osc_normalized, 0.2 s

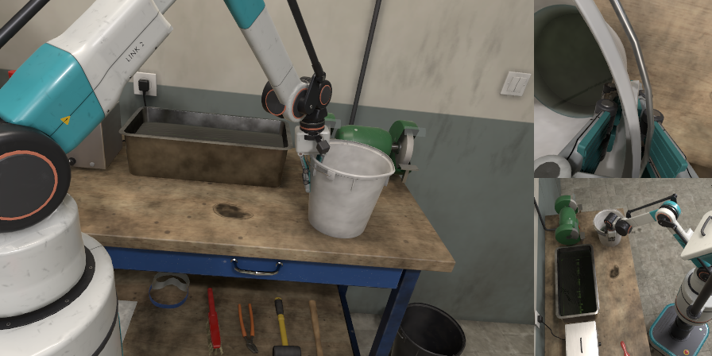R 742 26 122, 10 -10 -99, -69 71 -14, 6. Camera -55 -505 632, 66 58 -48, 69 -71 11

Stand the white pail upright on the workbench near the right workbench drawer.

[0.001, 0.000, -0.007, 0.003, 0.006, -0.003, 1.00]
